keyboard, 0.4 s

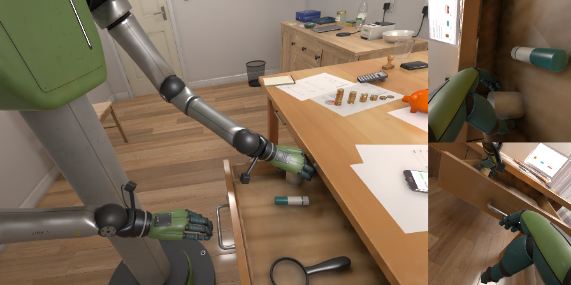R -142 551 380, 28 94 20, 95 -30 5, 96, tips 15 -8 124, 21 102 125, 4 102 126, -12 103 122, -28 101 104. L 197 536 551, 40 81 43, -82 9 57, 65, tips 15 -7 125, 23 -87 126, 6 -86 125, -10 -40 66, -21 -39 59. Camera 570, -8 56 82, 99 14 0

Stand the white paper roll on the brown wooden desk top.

R> x1 L> a1 r1 x22 thumb 0 -6 0 index 0 12 0 middle 0 10 0
